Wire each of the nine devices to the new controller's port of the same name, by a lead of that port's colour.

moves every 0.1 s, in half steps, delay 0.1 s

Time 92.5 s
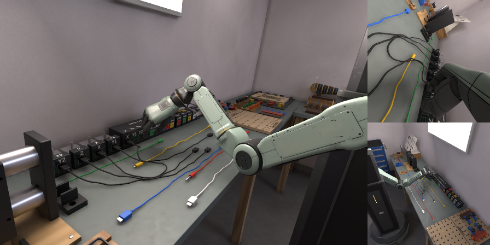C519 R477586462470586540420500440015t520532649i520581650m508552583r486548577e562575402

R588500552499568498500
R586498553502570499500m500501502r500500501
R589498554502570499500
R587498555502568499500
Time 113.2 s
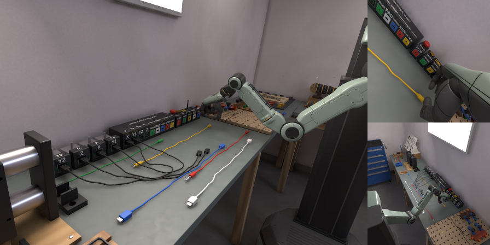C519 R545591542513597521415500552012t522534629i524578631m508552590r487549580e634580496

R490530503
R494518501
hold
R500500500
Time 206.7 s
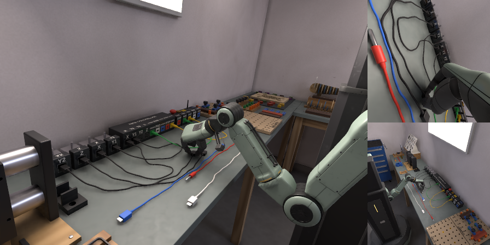C519 R519600455513586549404500527003t519540648i521572650m508553585r487549575e599601386

Rm500500496r500500497
Rt503521493m500500496r500501497
Rm500500496r500501497
R502500499
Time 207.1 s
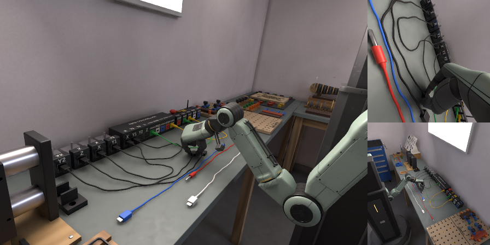C519 R519600455513586549404500527003t519540648i521572651m509553579r487549571e599601386

R502478499m500501497r500501497
R498456501500496500500
R486450504500486500500t502519494i503480493r500501498
R474460504500476500500t502512496i502486495r500502499
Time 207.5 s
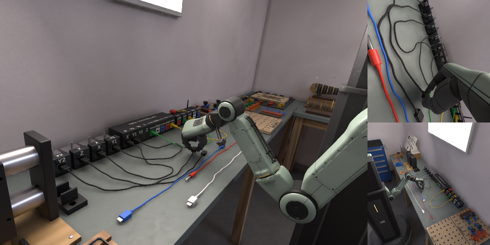C519 R519594455512586549403500524004t519540648i521572651m509554576r486550568e596600388

R462474507500464500500t502510497i502489496
R452484510498454501500t502513496i502486495
R450488510498452501500t502516495i502485495
R450490510500452500500t502518494i503483494
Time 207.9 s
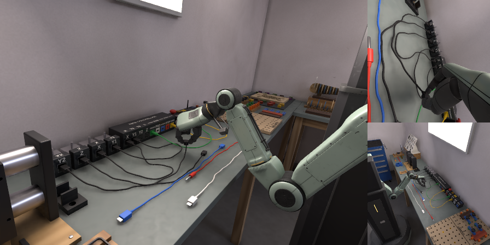C519 R509588457498587550400500495004t520539648i521572650m509554576r486552567e591596395

R448494511500452500500t502520494i503481493
R449498512498450501500t503522493i504478492
R452500513498450501500
R453502515499452503500t503521493
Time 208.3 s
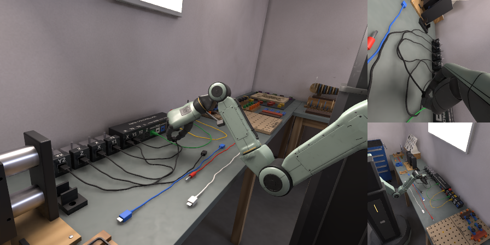C519 R497587459480587546409501459004t520540648i522572650m509554576r486552567e585590404

R456506515499452503500
R458508516498452501500
R461506517500452500500
R461506517500452500500
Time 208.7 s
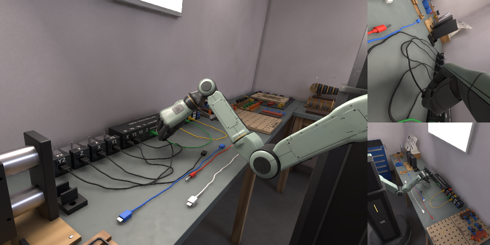C519 R486589462464587535430500428004t520540648i522572650m509554576r486552567e579582414

R464508515498456501500
R465508516498466501500
R466512518500482500500
R466514521
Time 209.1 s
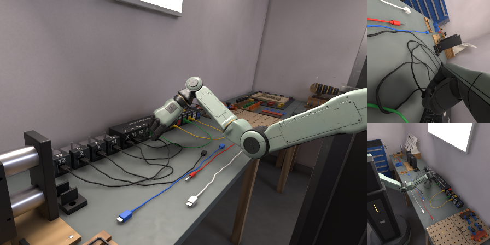C519 R478591465456587522454500411004t520540648i522572650m509554576r486552567e571570424

R468516520
R473514517
R485508509
hold
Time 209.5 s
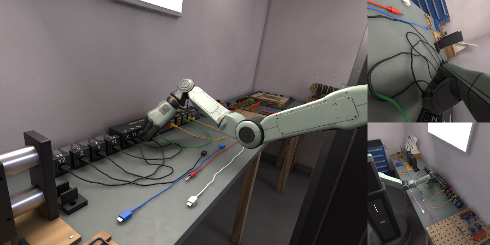C519 R471594469456587522455500411004t520540648i522572650m509554576r486552567e566563427

Rt503518494i502481493
Rt503511497i501488496
Rt502509498i501490497
R496500500
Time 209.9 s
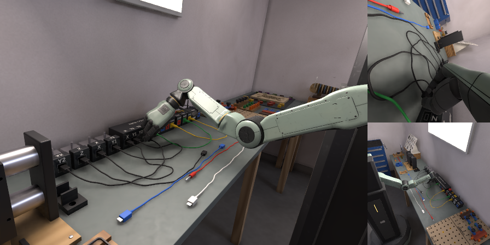C519 R471594469456587522455500411004t521539649i521572650m509554576r486552567e566562427

R491500501500502500500
R489498502500504500500
R491498501
R492500502
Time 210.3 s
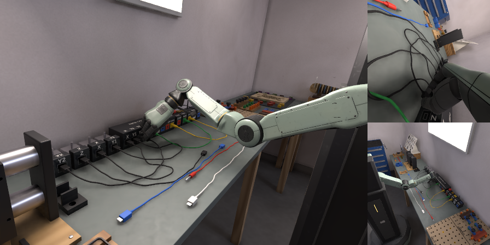C519 R469594470456587523453500412005t521539649i521572650m509554576r486552567e565561428

R493500504
hold
R498498504
R500500507t501512497i502489497
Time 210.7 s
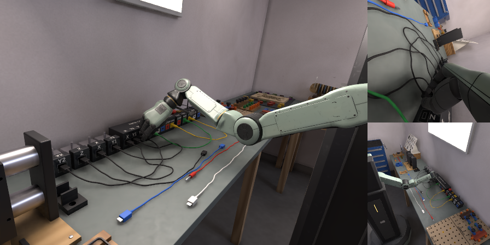C519 R468594470456587523453500412005t521539649i521572650m509554576r486552567e564560428

R500500507
R499502505t501513496i502486496
R496502505t501515495i502483494
R496502505501502502500t502517494i503481493
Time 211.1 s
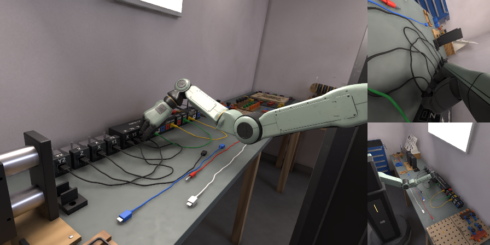C519 R468594471456587523453500412004t521540649i521573651m509554576r486552567e564559429

R496500505t502519494i504479493
Rt502521493i504478492
hold
hold
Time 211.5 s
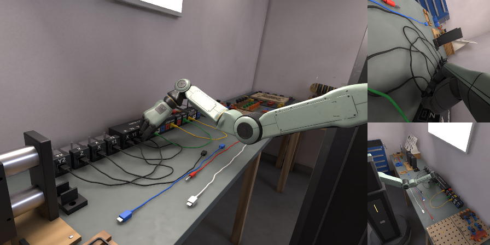C519 R468594471456586523453500412003t521540648i523572651m509554576r486552567e564559428

R492502507t502524491i503474489
R487502510502500499500t504532487i505467485
R483502510t503533486i505466484
R484502512500500500500
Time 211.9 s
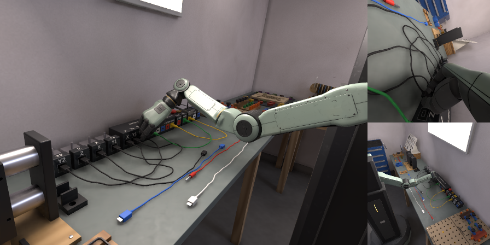C519 R467594471456587523453500411003t521541648i521572650m509554576r486552567e563558429

R483502515501498502500
R482504516i506465484
R482506516
hold
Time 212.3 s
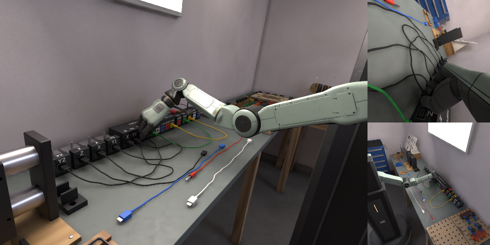C519 R465594472456587522455500411002t524542648i521573651m509554576r486552567e562554430

hold
R495504510501504502500
R499502505501506502500
R504502502501506502500
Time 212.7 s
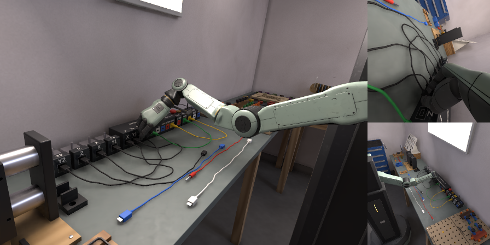C519 R465594472456587523454500411002t523542648i521573651m509554576r486552567e562554430

R507500500501506502500
R507500500
R506500499
hold
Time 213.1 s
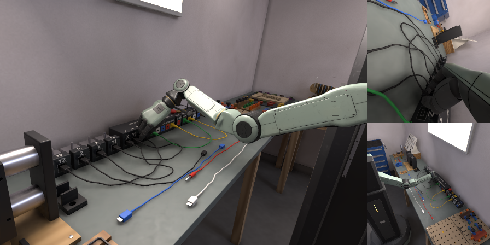C519 R466594471456586524451500413002t521542648i521573651m509554576r486552567e563558429

hold
R504498500t501517494i503481493
Rt501500500i500499500
R504496500t500499500i500501500
R506492499
R513472494t500499500
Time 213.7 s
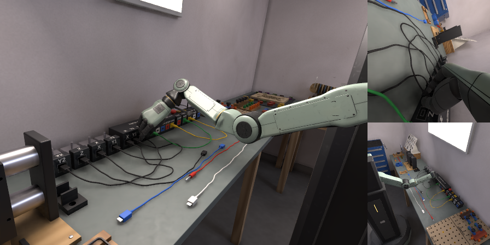C519 R466594471456586524451500413005t522540648i521575651m509554576r486552567e563559428

R523456491499502498500i500500499
R533466489499514498500t499495500i499504499m500500502r500499502
R539486488500526500500t499495500r500498506
R543498486500530500500t499496500i500503500m500499508r500499506
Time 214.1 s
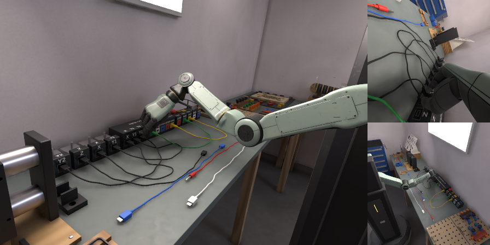C519 R471587470457587526447500415007t521539648i521576650m509554576r486552568e566563427

R543500486500532500500m500499505r500499507
R549502484499536498500t499499500i500499500m500497506r500499506
R557502482499542498500m499498505r500498505
R561500481500544500500
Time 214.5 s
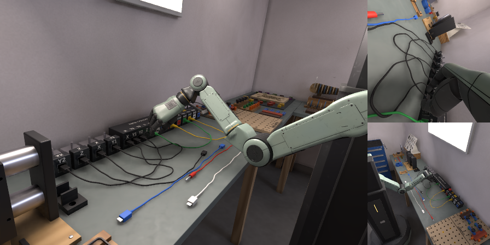C519 R481587467465587536427500431012t520535648i521579650m509552583r487550577e574577419

R568500482500548500500
R576502479502554499500m500501502
R583502478501558497500
R589504476499564498500
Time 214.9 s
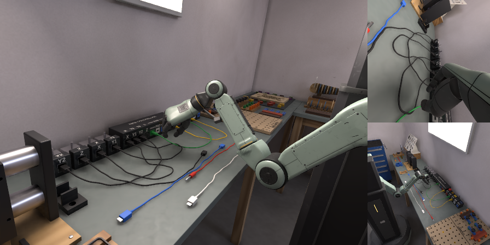C519 R497587463481586547407499463011t520534648i520579650m508551587r487548579e584589407

R591508477499566498500m500501501
R591516480501566497500m500501501
R581522483501560497500m500501501
R566522486501548497500
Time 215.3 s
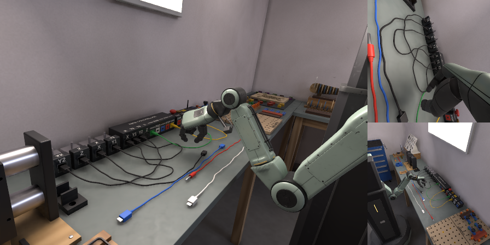C519 R518588458505587549401499511012t520534648i520579650m508552589r487548579e594598394

R545516489501534497500
R521510496501516497500
hold
hold
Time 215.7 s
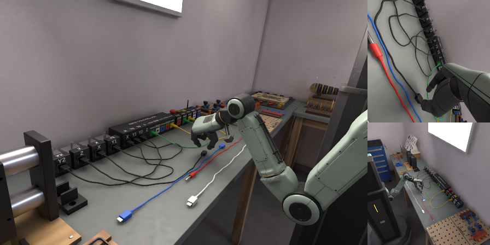C519 R529592456517587547407499537012t520534648i520578650m508552589r487548579e599601387

hold
hold
R500512507500502500500
R499526514
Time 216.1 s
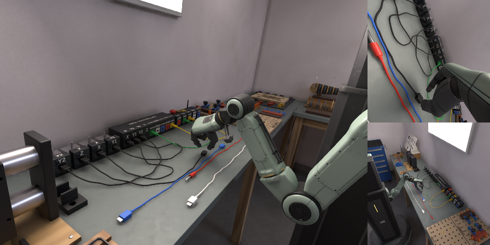C519 R529592456518587547407500537012t520534648i520578650m508552589r487548579e599601388

R498528513
R500526507
R501524502
R500520500
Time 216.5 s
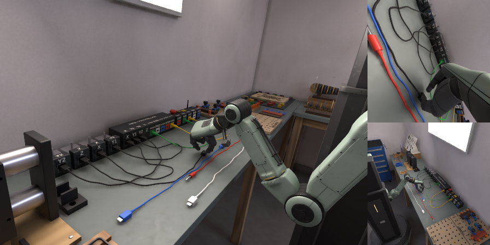C519 R529598458519587546407500538012t520534648i520578650m508552589r487548579e601601387

R500512500
hold
hold
Ri500498500
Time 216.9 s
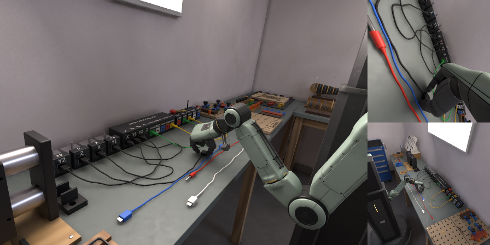C519 R529600458518587547407499537012t520534648i520578650m508552589r487548579e603602385

Rt500503500i501495500
hold
Rt500503501i501494500
R502504499499502498500t500503501i501493500
Rt500504500i501492499
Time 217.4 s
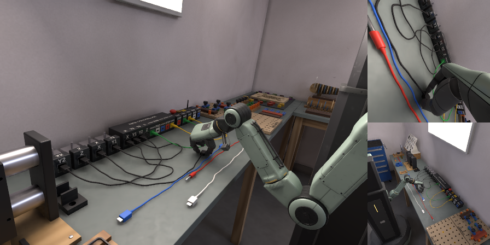C519 R529600458518587547407499537008t520537649i521576651m508552589r487548579e603602385

Rt499506500i501491499
Rt500505499i501491498
Rt501513496i503483495m500500497r500500498
Rt502521492i504476491m500500496r500500496
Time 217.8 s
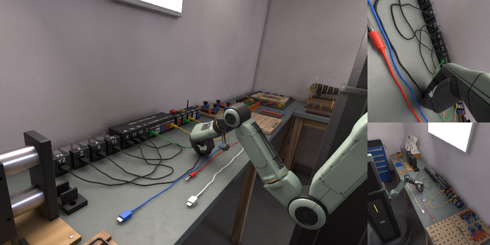C519 R529600458518587547408499538005t519539650i521573652m508552589r487548579e603602385

Rt502522492i504475490m500500496
Rt503523492i505474490m500500496r500500497
Rm500500496r500500497
Rm500500496r500500497
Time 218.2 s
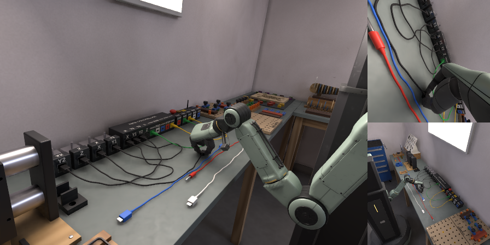C519 R529600458518586547408499538003t519540649i521572651m508552584r487548575e603602385

Rm500500496r500501497
Rm500500496r500501497
R502492499
R503468498t504523492m500501497r500501497
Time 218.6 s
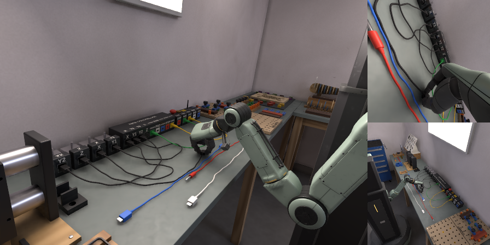C519 R529599459518586547408499538002t519541649i524572651m508553579r487549571e603602386

R494452501499490498500t504519494i500478492
R480454505500478500500t504513497i499484495m500501498r500501498
R466468509500466500500t504512497i499486495r500502499
R453480512500456500500t504515496i502484495
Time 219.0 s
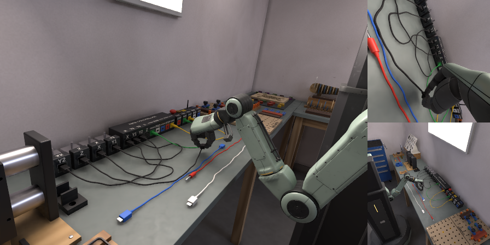C519 R527591459515586548405500531004t520540649i522572651m508554576r487550568e598600390

R448486515500452500500t503518494i503482494
R447490516500450500500t502521493i503480493
R447494516498450501500t502522493i503478492
R444496515498450501500t502524492i504476491
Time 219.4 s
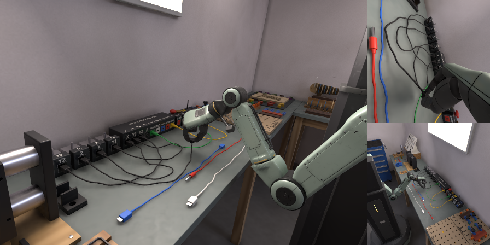C519 R515588462498586551400501495004t521540649i521572651m508554575r486552567e592596398

R444498515498450501500
R446502519498450501500
R449504520499450503500
R450506518499450503500
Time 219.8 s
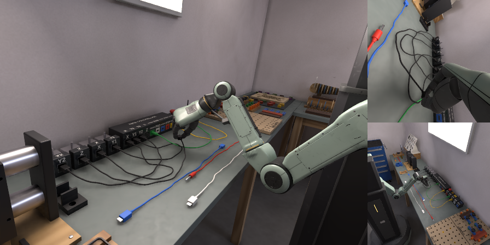C519 R502587465480587545409501458004t521540649i521572651m508554575r486552567e586589409

R451506520500450500500
R454506521500452500500
R456508520498454501500
R460510519498456501500
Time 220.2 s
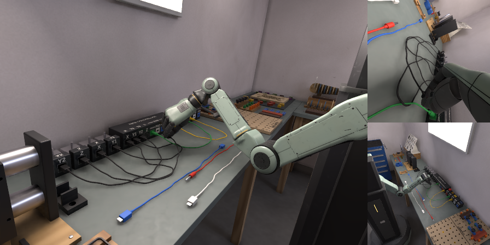C519 R491589470464587535431501427004t521540649i521572651m508554575r486552567e579579420

R462510518501468502500
R463512520501486502500
R463514520
R466516521
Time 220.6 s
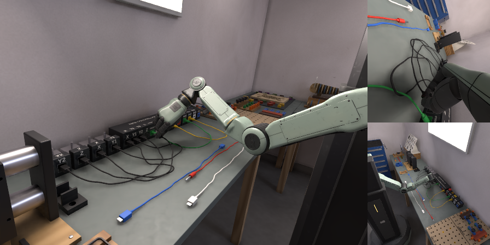C519 R481592474456587525450500413004t521540649i521572651m508554575r486552567e572567428

R477512516
R490504506
Rt502520493i504479492
R502500499t501514496i502485495
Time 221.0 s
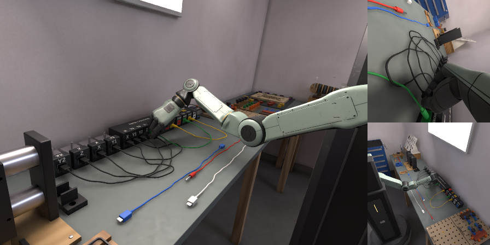C519 R476594477456587525450500413004t521540649i521572651m508554575r486552567e569562431

Rt501512497i502487496
hold
hold
R496500498
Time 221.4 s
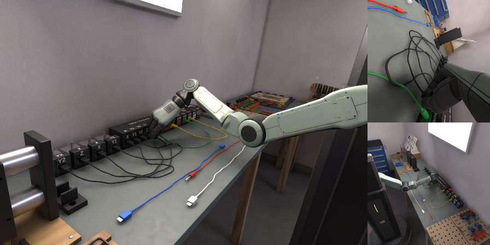C519 R476594477456586525450500413005t521539649i521572651m508554575r486552567e569563430

R492500498500502500500
R493500500
hold
R500498500
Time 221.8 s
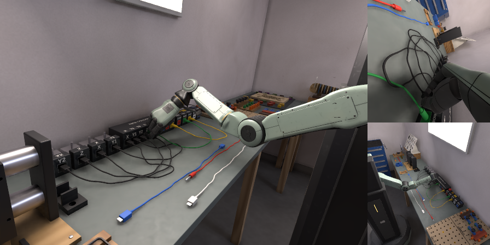C519 R475594477457586525449500414005t521539649i521572651m508554575r486552567e569562430

hold
hold
R497498499
R492498498
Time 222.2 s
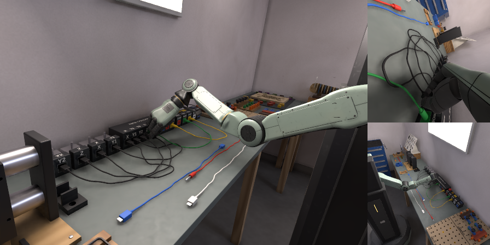C519 R475594477457586525449500414005t521539649i521572651m508554575r486552567e569562430

R491498501
R493500504
R496500505
R497500507t500515495i502485495
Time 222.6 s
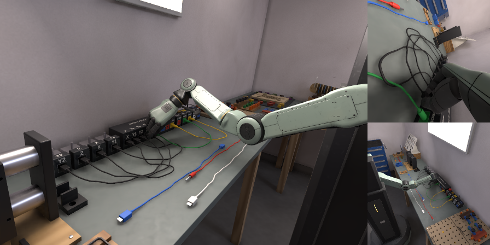C519 R473594477457587525449500414005t521539649i521572651m508554575r486552567e568561431

R497500507t501518495i503483495
R497500507t500520494i503481494
R495500508t501522493i504479493
Rt501523492i503477491
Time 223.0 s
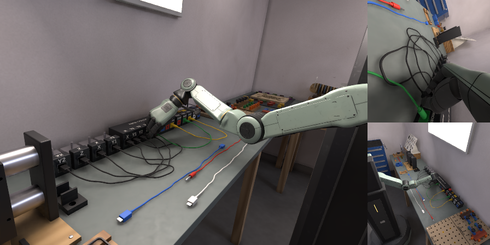C519 R474594477457587525450500414004t521539649i522572651m508554575r486552567e567560431

R491502505t501524491i503476490
Rt502524492
Ri504477492
hold
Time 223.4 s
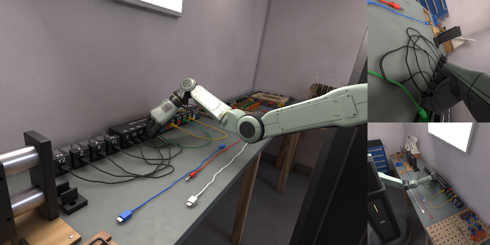C519 R473594478457587525450500414004t521539649i521570650m508554575r486552567e567560431

hold
hold
R495502503500504500500
R498502501
